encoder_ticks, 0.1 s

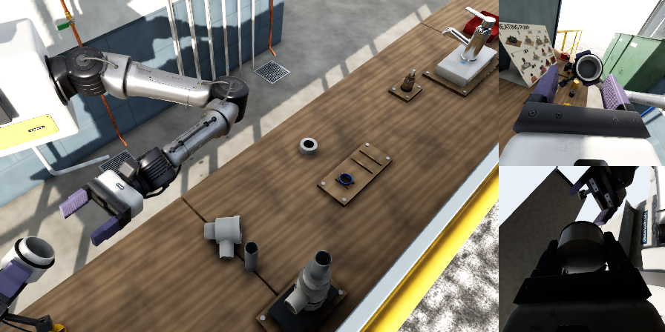R joints 54 14 -43 86 -27 52 -125, 537 40 288, -23 85 47, -73 17 -66, 67. L joints 69 61 -63 122 127 -5 149, 513 146 306, 47 -87 15, -88 -45 17, 72. Torso joints 295. Base. Camera 934 282 901, -55 26 -80, 43 90 0
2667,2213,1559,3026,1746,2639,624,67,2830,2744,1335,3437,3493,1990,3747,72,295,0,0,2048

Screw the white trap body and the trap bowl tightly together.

2659,2205,1574,3024,1728,2645,577,58,2891,2795,1311,3394,3469,1738,3699,62,296,0,0,2048
